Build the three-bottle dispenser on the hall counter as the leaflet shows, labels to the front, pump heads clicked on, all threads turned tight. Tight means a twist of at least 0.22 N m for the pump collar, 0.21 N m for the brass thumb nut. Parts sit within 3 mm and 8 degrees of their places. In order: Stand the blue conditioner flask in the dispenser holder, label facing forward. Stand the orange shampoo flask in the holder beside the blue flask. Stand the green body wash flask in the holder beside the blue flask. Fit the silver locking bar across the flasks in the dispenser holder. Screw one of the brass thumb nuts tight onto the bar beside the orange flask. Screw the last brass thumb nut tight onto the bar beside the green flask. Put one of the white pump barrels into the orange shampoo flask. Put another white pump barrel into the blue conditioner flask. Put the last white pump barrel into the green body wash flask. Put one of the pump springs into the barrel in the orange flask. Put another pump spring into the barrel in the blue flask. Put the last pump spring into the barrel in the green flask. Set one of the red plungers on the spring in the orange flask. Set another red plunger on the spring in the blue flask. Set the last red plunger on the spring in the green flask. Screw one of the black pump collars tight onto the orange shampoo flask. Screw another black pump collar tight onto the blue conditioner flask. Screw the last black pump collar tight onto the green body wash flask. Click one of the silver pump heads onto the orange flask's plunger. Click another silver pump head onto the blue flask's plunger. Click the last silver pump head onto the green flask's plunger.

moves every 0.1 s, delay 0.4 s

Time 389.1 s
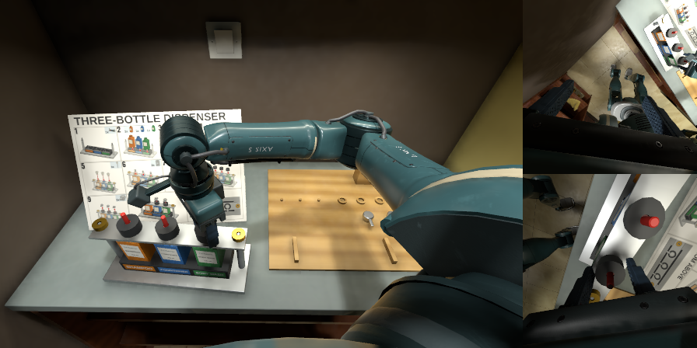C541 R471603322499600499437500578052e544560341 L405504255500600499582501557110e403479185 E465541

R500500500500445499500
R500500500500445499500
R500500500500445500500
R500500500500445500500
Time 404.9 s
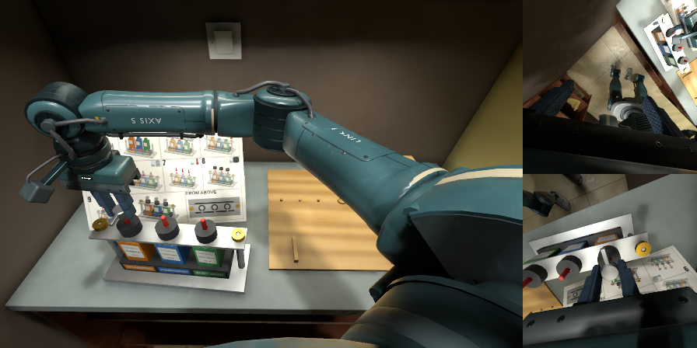C541 R431592326498600500401498512027e507546335 L405504255499600500582501557110e403479186 E465541

R501522501
R499501502500500500500
R500501501499500499500
hold
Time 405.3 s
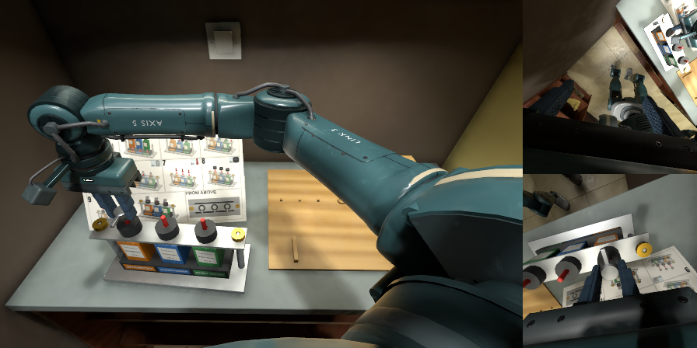C541 R431593326498600501401498512027e506546335 L405504255499600500582501557110e403479186 E465541

hold
hold
hold
R501500500
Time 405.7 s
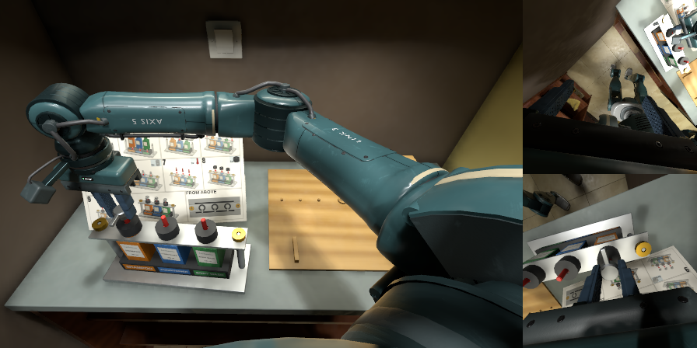C541 R431593326499600500401499512027e507546334 L405504255500600499582501557110e404479185 E465541

R501498500
hold
hold
hold
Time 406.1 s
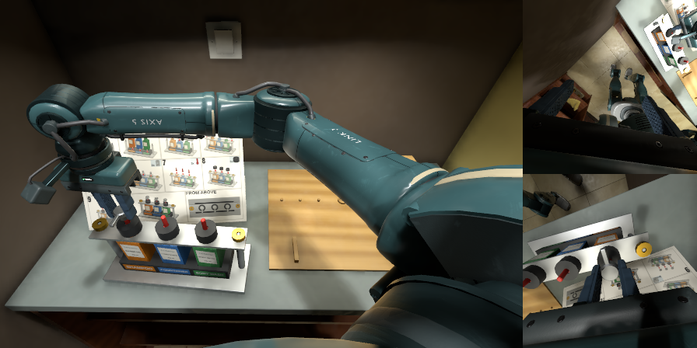C541 R431593326499600500401499512027e507546334 L405504255500600499582501557110e403479185 E465541

R501498499500500500510
hold
hold
hold
hold
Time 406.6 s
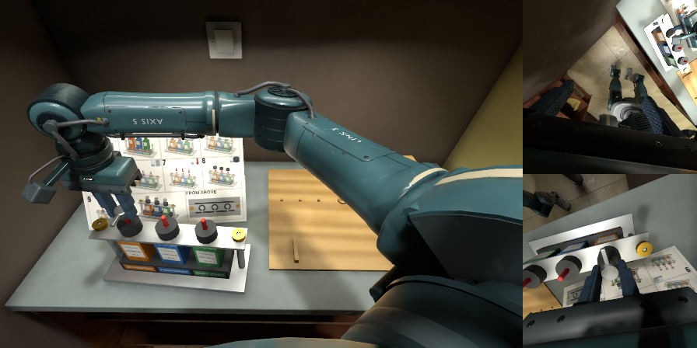C541 R432593326499600500401499512027e507546334 L405504255500600499582501557110e404479185 E465541

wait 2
R500486500
R504473501
R523472505
R545483508500500500504
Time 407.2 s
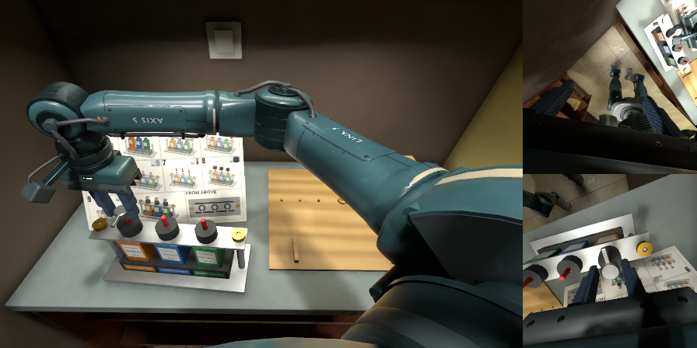C541 R432592326499600500401499512037e507546334 L405504255500600499582501557110e403479185 E465541

R560496512
R565505512500499499500
R566511512
R565514511499498499500
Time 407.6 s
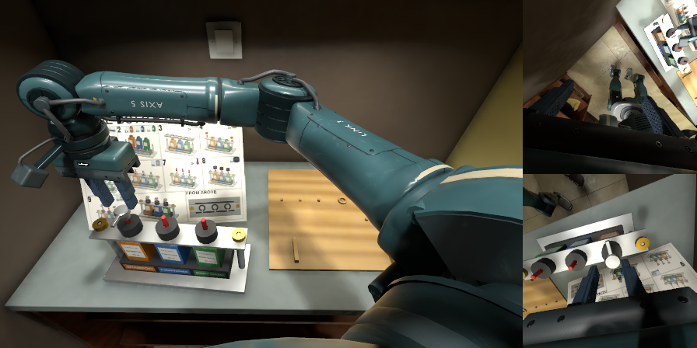C541 R438584327499600500401499512037e516542339 L405504255500600500582500557110e404479186 E465541

R566516512
R566517512
R564517511500499499500
R564518511500498499500
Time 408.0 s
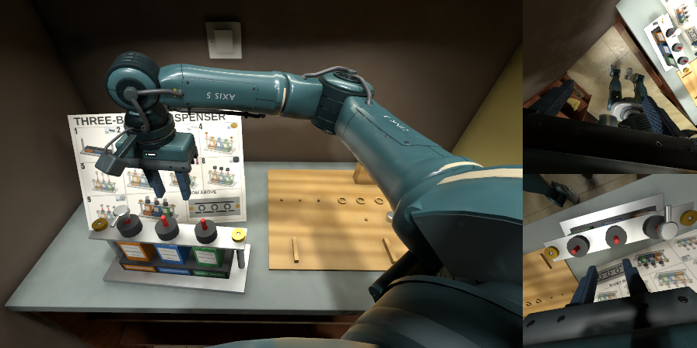C541 R460585331499600501401499511041e535544343 L405504255500600499582501557110e403479185 E465541

R564519511
R564519512
R563518511500499499500
R563518511
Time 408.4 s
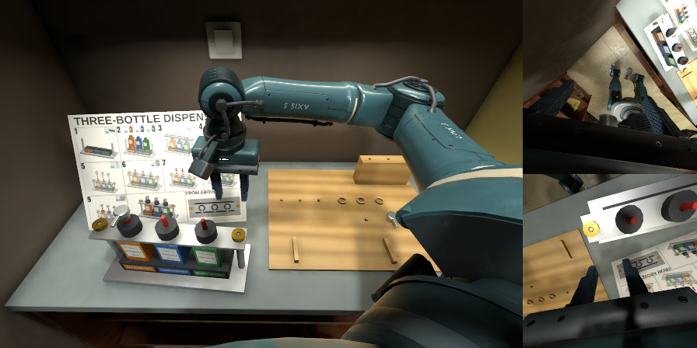C541 R490592337499600500400499509041e569547339 L405504255500600499582501557110e403479185 E465541

R563518511499499500500
R563518511499499500500
R564518512500499499500
R564519512500498499500
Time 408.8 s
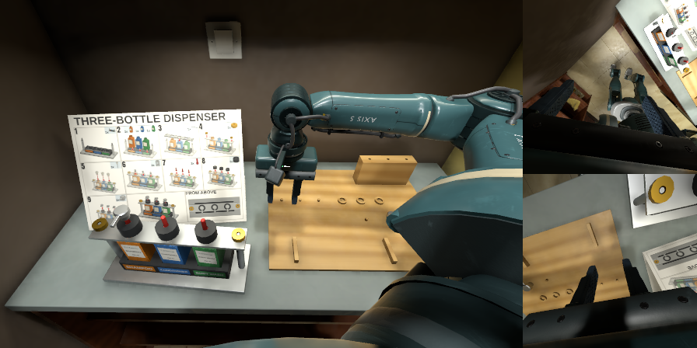C541 R517600342499600500400499507041e594544324 L405504255500600499582501557110e403479185 E465541

R562518511
R562518511500499500500e517487469
R563518511500499500500e513491473
R560517511500499500500
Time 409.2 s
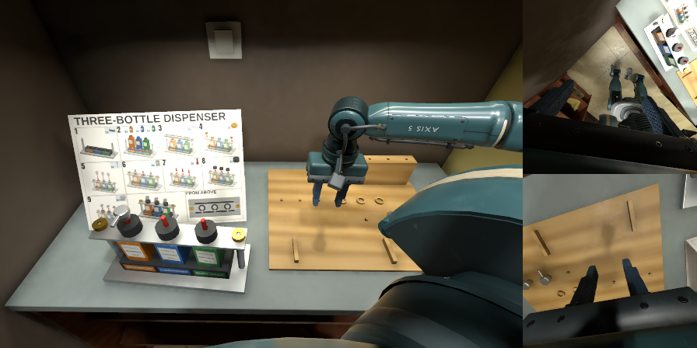C541 R540607346499600500400499506041e606539311 L405504255500600499582501557110e403479185 E465541

R554516510500499499500
R545514508
R532512506500499500500
R521510504500499500500
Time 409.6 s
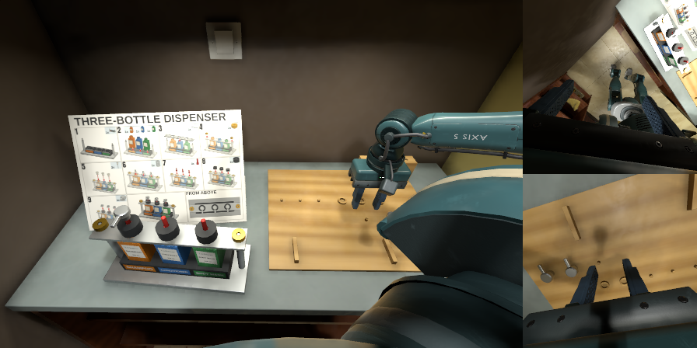C541 R565615351499600500400499504041e614533298 L405505255500600500582501557110e403479185 E465541

R510506502
hold
hold
hold
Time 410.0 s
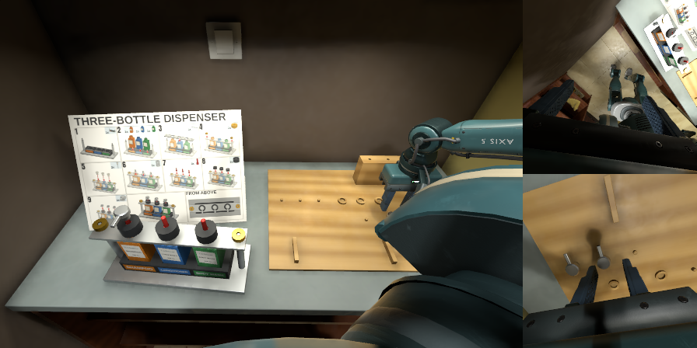C541 R585621354499600500400499503041e615531294 L405505255500600500582501557110e403479185 E465541

hold
R499513501
R499524502500499500500
R499527502
R500521502
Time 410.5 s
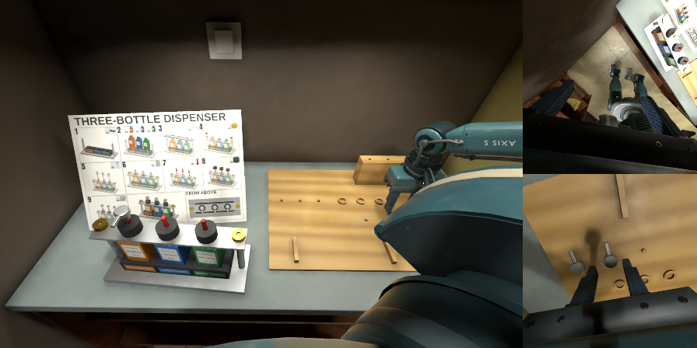C541 R587623355499600500400499503041e615531294 L405505255500600500582501557110e403479185 E465541

R500512500
hold
hold
R501500500500500500477
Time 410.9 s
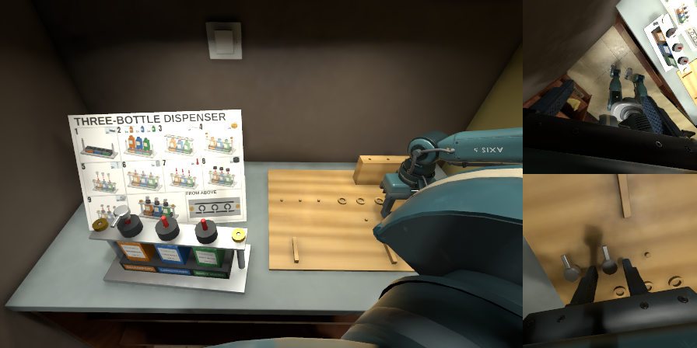C541 R587631356499600500400499502041e613533299 L405505255500600499582501557110e403479185 E465541

hold
hold
hold
hold
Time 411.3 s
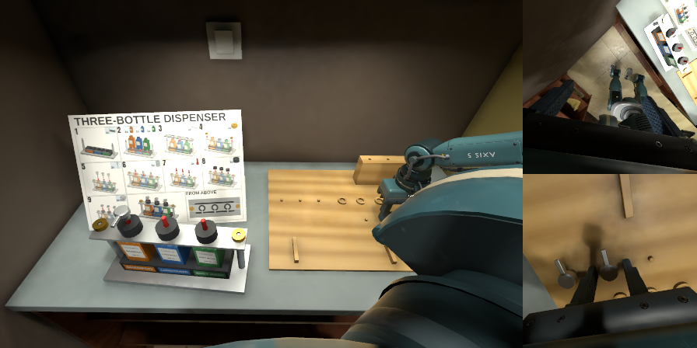C541 R587633356499600500400499502040e613534300 L405505255500600499582501557110e403479185 E465541

hold
R498486500
R494473499
R477466495e505496488
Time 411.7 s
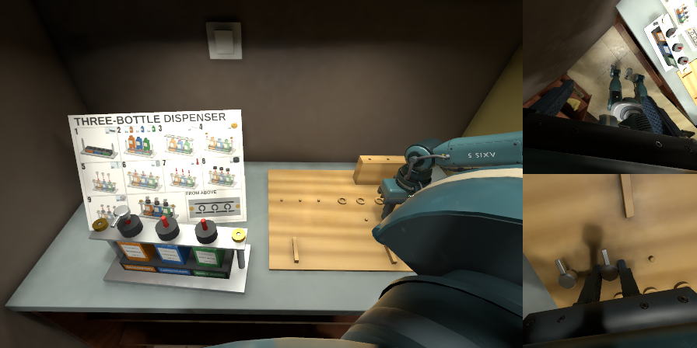C541 R587633356499600500400499502027e613534300 L405505255500600499582501557110e403479185 E465541

R459468490500501500500e502501495
R446472487e499504503
R441476485500501500500
R439479485
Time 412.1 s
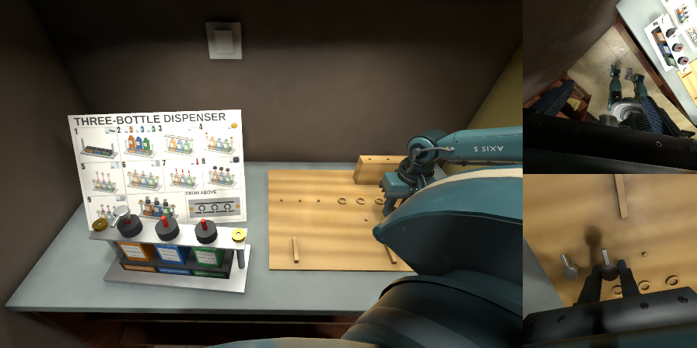C541 R583624355499600500400499502027e614532296 L405504255500600499582501557110e403479185 E465541

R440480485500501501500
R440479486500501501500
R441479485
R440479485500501500500
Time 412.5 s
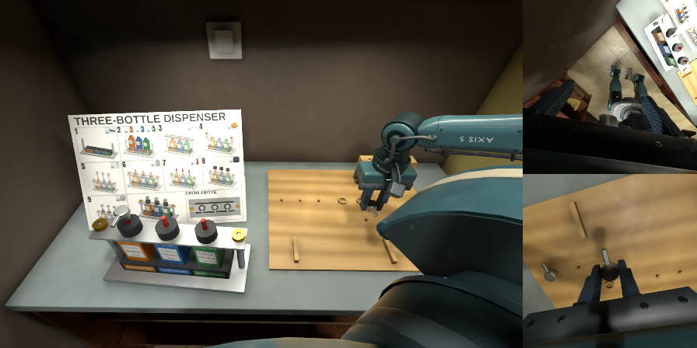C541 R563614349500600500400500503027e614533298 L405504255500600499582501557110e403479185 E465541

R440479485500502500500
R440479485
R440479485499501501500e455510541
R439479485500501501500e449508539
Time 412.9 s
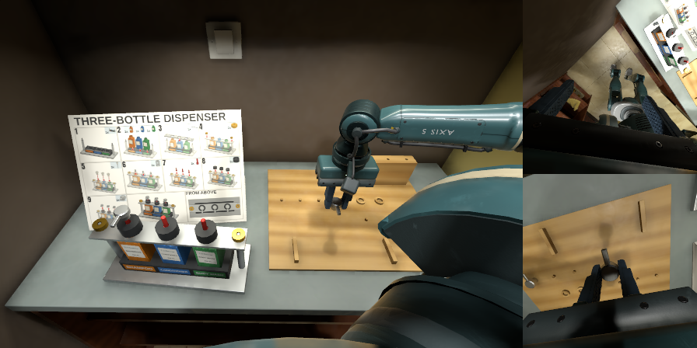C541 R535604342499600500400499504027e605540313 L405504255499600499582501557110e403479185 E465541

R441479486e444506535
R439481485500501500500e437504532
R439482485500501500500
R438484484500501500500
